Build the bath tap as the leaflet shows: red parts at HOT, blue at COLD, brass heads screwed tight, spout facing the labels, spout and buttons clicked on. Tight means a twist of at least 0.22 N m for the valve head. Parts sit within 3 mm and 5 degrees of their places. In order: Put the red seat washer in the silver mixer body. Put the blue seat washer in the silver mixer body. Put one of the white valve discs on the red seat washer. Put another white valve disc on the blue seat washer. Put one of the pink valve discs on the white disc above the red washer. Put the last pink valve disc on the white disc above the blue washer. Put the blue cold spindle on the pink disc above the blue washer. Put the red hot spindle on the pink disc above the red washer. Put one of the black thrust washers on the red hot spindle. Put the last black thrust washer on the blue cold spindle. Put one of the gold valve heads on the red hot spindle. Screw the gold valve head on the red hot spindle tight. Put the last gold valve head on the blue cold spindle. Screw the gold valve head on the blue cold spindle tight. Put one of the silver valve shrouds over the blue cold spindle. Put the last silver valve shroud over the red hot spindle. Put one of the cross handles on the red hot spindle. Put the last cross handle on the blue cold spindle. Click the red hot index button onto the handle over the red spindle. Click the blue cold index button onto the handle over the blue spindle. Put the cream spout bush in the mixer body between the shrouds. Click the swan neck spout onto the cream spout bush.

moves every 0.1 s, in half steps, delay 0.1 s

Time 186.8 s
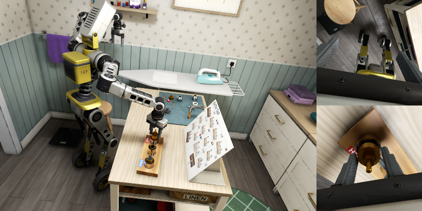C532 R523694476500600500593500463046e454619478 L435627674500600500574500432110e366585688

R500500500500388500500
R500500500500388500500e499512499
R500500500499386501500
R500500500500386500500
R501500501500394500500e500506500
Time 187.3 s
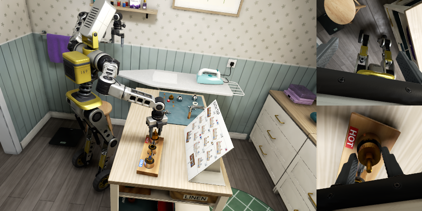C532 R523694476500600500585500553046e453621477 L435627674500600500574500432110e366585689

R500500500500434500500
R500500500500474500500
hold
R500500500500500500488
hold
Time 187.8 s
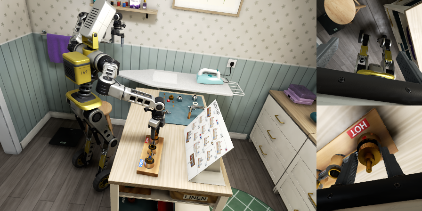C532 R523694476500600500548500588046e453621477 L435627674500600500574500432110e366586688

hold
hold
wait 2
R500500500500548500500
R500500500500594500500e503496500
R500500500500612500500
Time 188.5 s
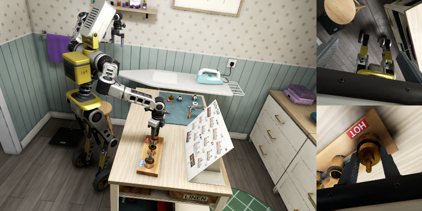C532 R523694476500600500559500581039e453621478 L435627674500600500574500432110e366586688

R500500500500612500500e503498500
R500500500500614500500
R500500500500614500500
R500500500500612500500e503496500
R500500500500612500500
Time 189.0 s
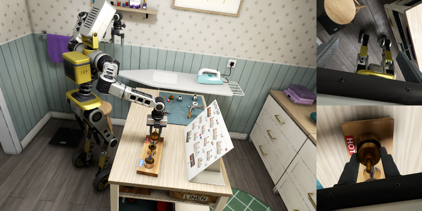C532 R523694476500600500600500490039e454619478 L435627674500600500574500433110e366585688

R500500500500614500500
R500500500500614500500e504492502
R501500501500614500500
R501500499500614500500e501494501
R501500499500612500500
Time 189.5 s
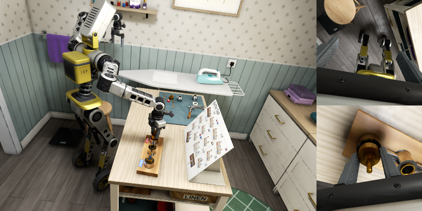C532 R523694476500600500542500409039e455617478 L435627674500600500574500433110e366585689

R501500499500612500500e504492502
R501500499499614499500
R501500499499614499500e501490501
R501500499500614500500
R501500499500614500500e506488503
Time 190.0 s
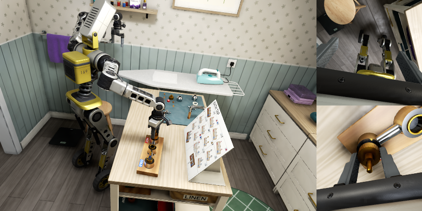C532 R523694476500600500435500424039e456614479 L435627674500600500574500432110e366585689

R501500499499614499500
R501500499497614500500e506488503
R501500499500614500500
R501500499500612500500
R501500499500612500500e507486504
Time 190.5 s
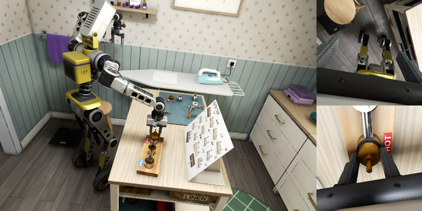C532 R523695476500600500402500519039e458610480 L435627674500600500574500432110e366585688

R500500497500614500500
R500500497500614500500e510486505
R500500497499606501510
R500500500499566501507
R500500500500524500500
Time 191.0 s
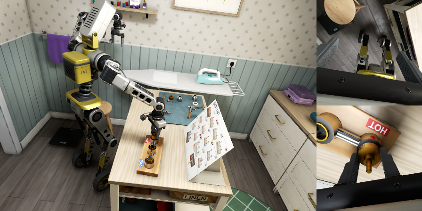C532 R523695475500600500461500592049e460606481 L435627674500600500574500432110e366585689

hold
R499500499500492500500
R500500500500454500500e493512496
R500500500500412500500
R500500500500392500500e490522493
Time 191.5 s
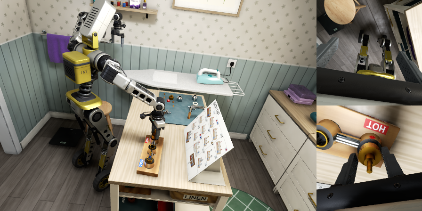C532 R523695476500600500453500588046e459607481 L435627674500600500574500432110e366585689

R499500501500388500500
R499502501500386500500
R500502500500386500500e493516496
R500500500500386500500
R500500500500388500500e493518496
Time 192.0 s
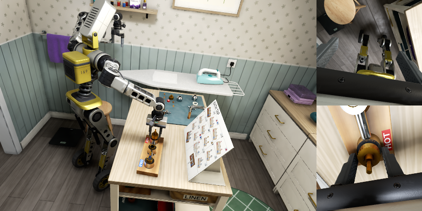C532 R523695476500600500400500495046e457612479 L435627674500600500574500432110e366585689

R500500500500388500500
R501500499500386500500
R499500499500386500500e494514497
R500500500500388500500
R500500500500388500500
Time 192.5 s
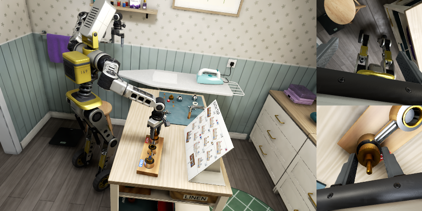C532 R523695476500600500454500411046e455616478 L435627674500600500574500432110e366585689

R500500500500386500500e496510498
R501500501500386500500
R500500500500388500500e496512498
R500500500500388500500
R500500500500386500500e496510498
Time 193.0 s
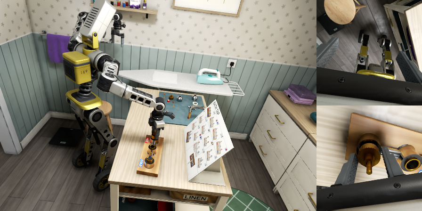C532 R523695476500600500544500410046e455617478 L435627674500600500574500433110e366585688

R500500500500386500500
R500500500500388500500e496510498
R500500500500388500500
R500500500500386500500e499510499
R500500500501386501500
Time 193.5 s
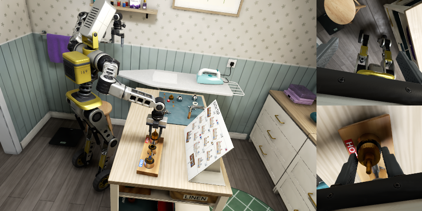C532 R523695476500600500600500493046e454620478 L435627674500600500574500432110e366585688

R500500500501386501500e500506500
R500500500500388500500
R500500500500396500500e499510499
R500500500500432500500
hold
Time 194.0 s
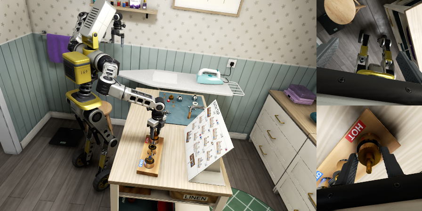C532 R523695476500600500558500582046e453622477 L435627674500600500574500432110e366585688

hold
R500498500500500500488
hold
R500500500
hold
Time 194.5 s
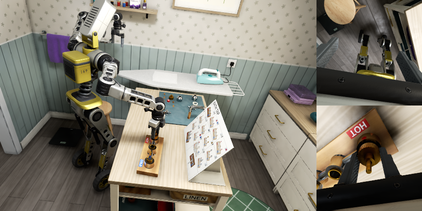C532 R523695476500600500548500588039e453622477 L435627674500600500574500433110e366584689

hold
R500500500500500500494
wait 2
R500500500500546500500
R500500500500594500500
R500500500500612500500e501494501
R500500500500612500500
R500500500500614500500e500498500
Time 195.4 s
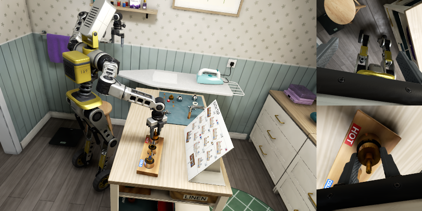C532 R523695476500600500591500542039e454620478 L435627674500600500574500433110e366585688

R500500500500614500500
R500500500500614500500e503498500
R500500500500614500500
R500500500500612500500
R501500501500612500500e504490502
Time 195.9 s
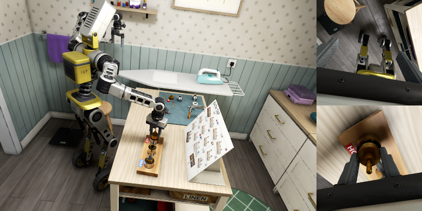C532 R523695476500600500582500442039e454618478 L435627674500600500574500433110e366585689

R501500501500614500500
R503500500500614500500e504492502
R501500499500614500500
R501500499500614500500e504492502
R501500499500614500500
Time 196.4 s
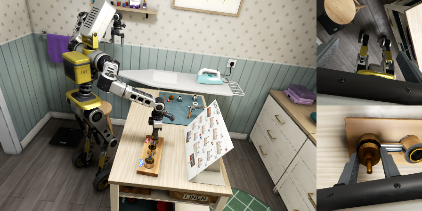C532 R523695476500600500491500400039e455616478 L435627674500600500574500432110e366585688

R501500499500612500500e504492502
R501500499499612499500
R501500499499614499500e504492502
R501500499500614500500
R501500499500614500500e506488503
